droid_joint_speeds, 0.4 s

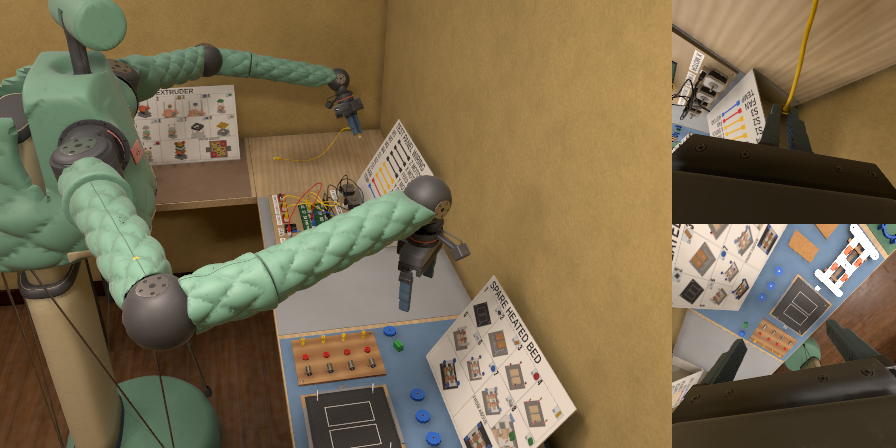R joints 98 75 -90 97 -87 97 -117, 730 -594 434, 0 0 -100, -65 -76 0, 110. L joints 67 63 -78 65 112 -61 115, 886 647 169, 29 -42 -86, 83 56 1, 11. Torso joints 813. Base. Camera 379 -1513 1246, 16 81 -56, 98 -18 2

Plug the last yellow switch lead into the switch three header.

[0.00, 0.00, 0.00, 0.00, 0.00, 0.00, 0.00, 0.00, 0.23, 0.01, -0.23, 0.51, -0.52, -0.48, -0.37, 1.00, 0.003, 0.000, 0.000, 0.002]
